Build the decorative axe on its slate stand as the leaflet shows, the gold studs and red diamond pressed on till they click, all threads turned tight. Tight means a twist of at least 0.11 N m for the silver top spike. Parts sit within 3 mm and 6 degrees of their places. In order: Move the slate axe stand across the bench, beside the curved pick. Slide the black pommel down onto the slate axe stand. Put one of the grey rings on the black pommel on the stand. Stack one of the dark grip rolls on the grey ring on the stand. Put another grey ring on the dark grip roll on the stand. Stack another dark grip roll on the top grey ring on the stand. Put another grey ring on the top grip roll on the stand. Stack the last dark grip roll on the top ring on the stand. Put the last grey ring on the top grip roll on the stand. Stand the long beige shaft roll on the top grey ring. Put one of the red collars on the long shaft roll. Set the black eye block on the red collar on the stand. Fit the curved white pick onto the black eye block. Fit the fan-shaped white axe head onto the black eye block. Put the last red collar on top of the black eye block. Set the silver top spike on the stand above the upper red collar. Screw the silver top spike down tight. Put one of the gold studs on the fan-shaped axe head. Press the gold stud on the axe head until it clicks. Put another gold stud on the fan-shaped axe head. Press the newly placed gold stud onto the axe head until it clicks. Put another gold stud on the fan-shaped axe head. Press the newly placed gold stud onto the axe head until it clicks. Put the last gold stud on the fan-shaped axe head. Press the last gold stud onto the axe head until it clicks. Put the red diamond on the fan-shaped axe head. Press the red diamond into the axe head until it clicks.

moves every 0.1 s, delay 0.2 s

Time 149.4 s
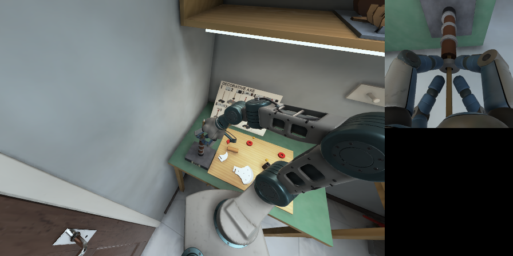C550 R517636350461588526409467474031t500475657i526500657m500524656r477500656e579546281

Rt500501500i499500500
Rt500499500i501500500m500501500r499500500
Rt500496500i503500500m500504500r496500500
Rt500494500i505500500m500506500r494500500
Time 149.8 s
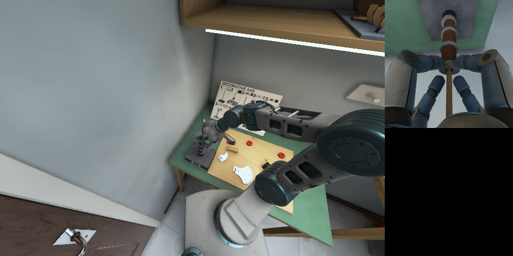C550 R517639350461588526409467474031t500474657i527500657m500524656r476500656e579546282

Rt500489500i510500500m500509501r490500501
Rt500492500i508500500m500508501r491500501
R500500500i505500500m500506501r493500501
Rt500499500
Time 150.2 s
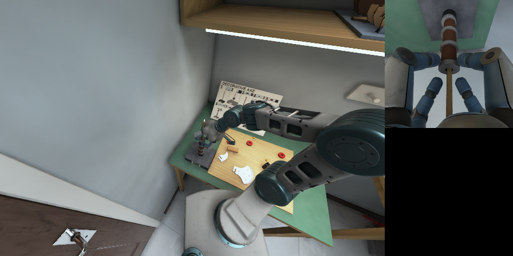C550 R517639350461588526409467474049t500464657i535500657m500532657r468500657e579546282

hold
Rm500502500
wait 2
R503493498
R508485495
R515479490
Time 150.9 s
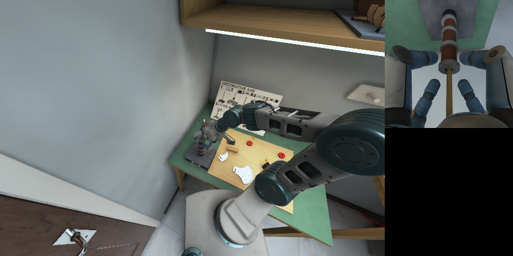C550 R517639350461588526409467474054t500463657i536500657m500536657r464500657e579546281

R522479487499500500500t500494500i506500500m500506500r493500500
R530487487497504500500t500493500i507500500m500507500r492500500
R536498490494509499500
R540514497490516498500
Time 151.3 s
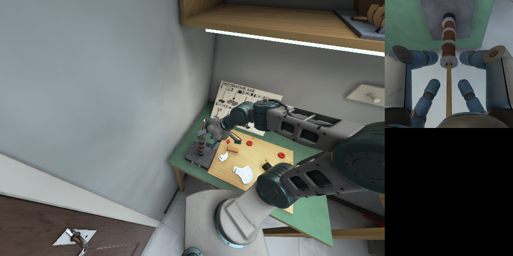C550 R524631346461588526409467475059t500461657i539500657m500539657r462500657e584547270

R542526504486522497500
R543534510484527497500
R543537512485530496500
R543538511486531495500
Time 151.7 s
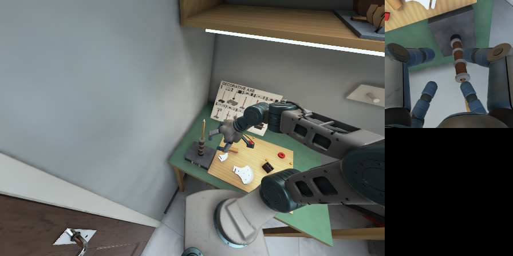C550 R542638345469593520406467505068t500457657i543500657m500543657r457500657e582546272

R543537511487531494500
R544537512488531493500
R543537512489531492500
R542537512491530491500
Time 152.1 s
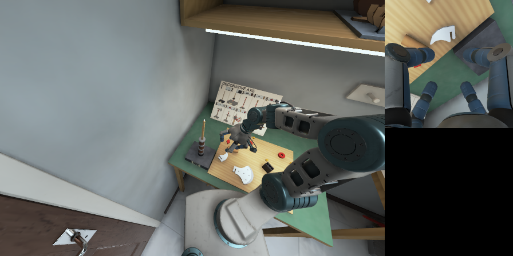C550 R560654350482598511417479551068t500456657i543500657m500543657r457500657e580547288

R540535512492529491500
R532527510494524493500
R523519507497517494500
R512510503499509496500
